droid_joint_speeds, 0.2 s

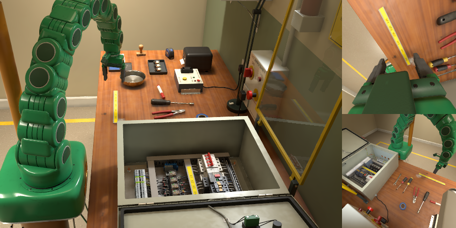R joints -74 13 5 21 -9 19 -2, 281 599 168, 0 -1 -100, 96 -27 0, 78. Camera 322 -928 1007, 13 81 -57, 99 -13 5

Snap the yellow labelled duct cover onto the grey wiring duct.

[-0.12, 0.05, 0.06, 0.00, -0.12, -0.04, -0.62, 0.20]
